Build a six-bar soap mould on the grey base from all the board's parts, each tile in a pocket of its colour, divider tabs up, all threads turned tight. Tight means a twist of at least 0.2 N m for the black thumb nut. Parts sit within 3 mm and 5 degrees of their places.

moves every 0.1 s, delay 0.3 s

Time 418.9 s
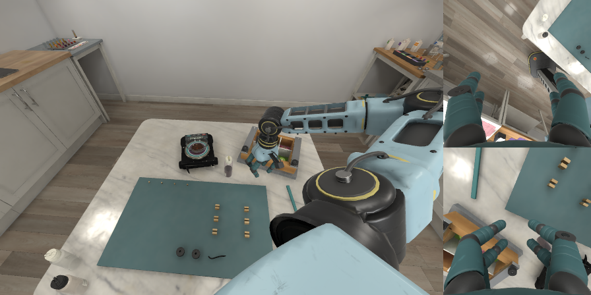C545 R532629350501600500409501459034t519475631i519525631m481525631r481476631e593545314 L378542223500600500585500553112t519566631i519434631m481434631r481566631e399522158 E457546

R445500466499466501500
R446500465500466501500
R448500463500466501500e456526525
R449499460500466501500e452524523
R452499457500466500500e449522521
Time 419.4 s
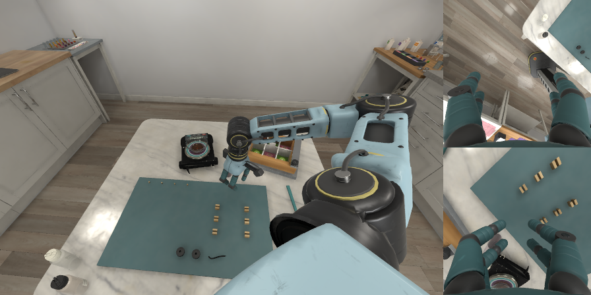C545 R508629338501600500440500420034t519475631i519525631m481525631r481476631e581555327 L378542223500600500585500553112t519566631i519434631m481434631r481566631e399522158 E457546

R454499455500465500500e445522517
R457499452500465501500e444519513
R459500450500466501500e443518509
R461501447500466501500e441519504
R463504446500466500500e440519500
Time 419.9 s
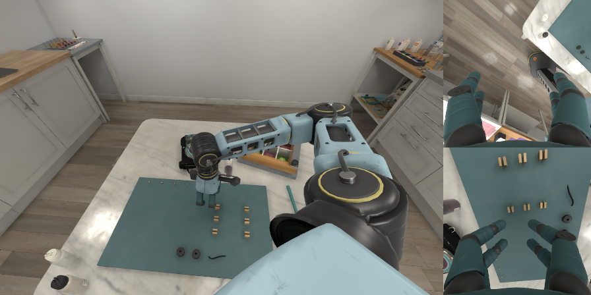C545 R487629321501600500485500401034t519475631i519525631m481525631r481476631e561565336 L378542223500600500585500553112t519566631i519434631m481434631r481566631e399522158 E457546

R464510445499466500500
R465517447499467500500
R471528455499472501500
R479536466500479501500
R489536479500488501500
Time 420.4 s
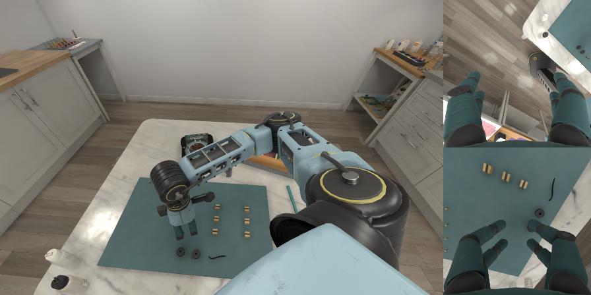C545 R470631300501600501534500406034t519475631i519525631m481525631r481476631e536574338 L378542223500600500585500553112t519566631i519434631m481434631r481566631e399522158 E457546

R496530490500494501500
R500518497
R501509500
hold
hold
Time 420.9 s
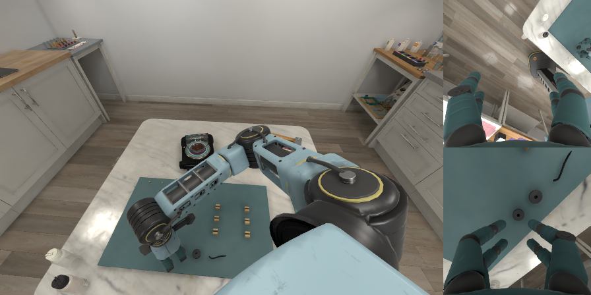C545 R461644287501600501559500419034t519475631i519525631m481525631r481476631e522581332 L378542223500600500585500553112t519566631i519434631m481434631r481566631e400522158 E457546

hold
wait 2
R502500500
R503500501
hold
hold
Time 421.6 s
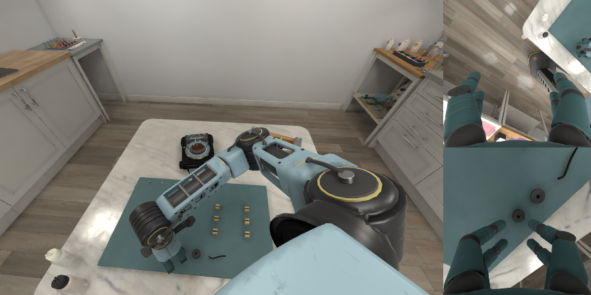C545 R461646287500600500559500419034t519475631i519525631m481525631r481476631e522582332 L378542223500600500585500553112t519566631i519434631m481434631r481566631e400522158 E457546

hold
R503505500
R503510499
R503517499
R503519499
R502518500
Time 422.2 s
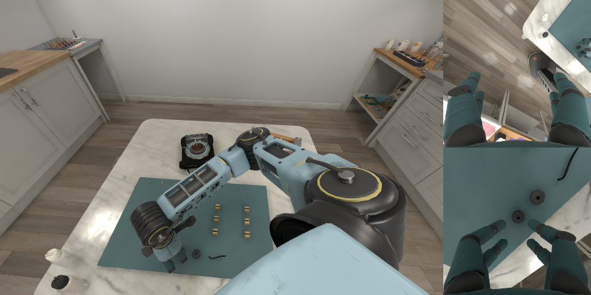C545 R462646287500600500559500419034t519475631i519525631m481525631r481476631e522582332 L378542223500600500585500553112t519566631i519434631m481434631r481566631e400522158 E457546

R502514500
R502509500
hold
hold
hold
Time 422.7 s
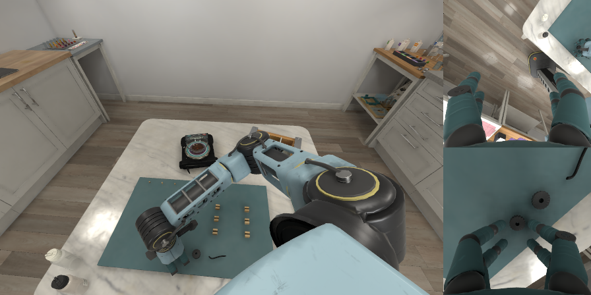C545 R462653287500600500559500419034t519475631i519525631m481525631r481476631e523585331 L378542223500600500585500553112t519566631i519434631m481434631r481566631e400522158 E457546

R501500500
hold
Rt500510500i500495500m500491500r500504500
hold
Rt500504500i500495500m500496500r500504500
Rt500501500i500498500m500496500r500504500
Rt500499500i500500499r500504500
